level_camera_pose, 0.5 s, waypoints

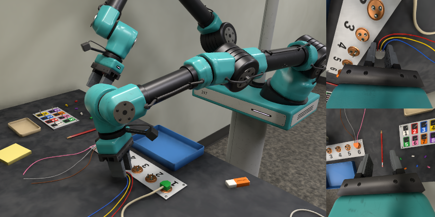R -207 362 959, -43 79 -43, -72 -1 70, 44. L -94 481 673, 19 98 -6, -32 0 -95, 24. Camera 515, 1 41 91, 100 -3 0
R448590490457579457428499570044 L477620418519598494468500405024

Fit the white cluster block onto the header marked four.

L477615418516598487435501424010
